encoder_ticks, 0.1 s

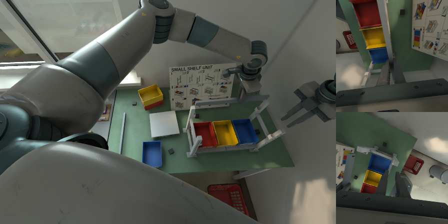R joints 85 50 -93 107 -95 85 -77, 585 -284 347, 0 0 -100, -71 -71 0, 22. L joints 88 8 -105 84 -96 61 21, 649 -98 309, 14 -22 -97, 84 54 0, 12. Torso joints 936. Base. Head 27 58. Camera 120 27 866, 47 24 -85, 45 -89 0
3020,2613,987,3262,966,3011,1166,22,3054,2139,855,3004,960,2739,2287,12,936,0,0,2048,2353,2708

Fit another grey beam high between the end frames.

3020,2612,987,3263,966,3012,1168,22,3040,2128,855,2984,956,2729,2271,0,936,0,0,2048,2352,2708
